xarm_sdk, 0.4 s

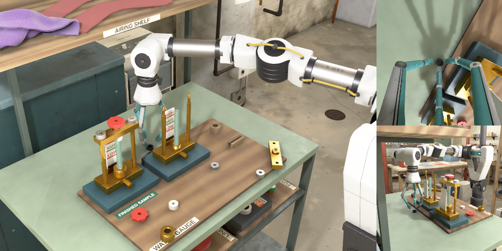R 693 119 37, 0 0 -100, -100 8 0, 36, tips 0 -25 200, 21 12 199, -21 12 200. Base. Camera -220 871 889, 58 -59 -56, -70 -71 2
arm.set_servo_cartesian([693.2, 119.3, 36.9, 180.0, 0.0, -94.6])
arm.set_gripper_position(176)
arm.move_thumb(0.0, -24.7, 199.9)
arm.move_index(21.2, 12.3, 199.4)
arm.move_middle(-21.0, 12.1, 199.6)
base.move(0.0, 0.0, 0.0)

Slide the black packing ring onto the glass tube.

arm.set_servo_cartesian([692.2, 120.5, 18.7, 180.1, 0.2, -89.9])
arm.move_thumb(0.0, -24.8, 199.9)
arm.move_index(21.4, 12.2, 199.4)
arm.move_middle(-21.6, 12.2, 199.6)
base.move(0.0, 0.1, 0.0)
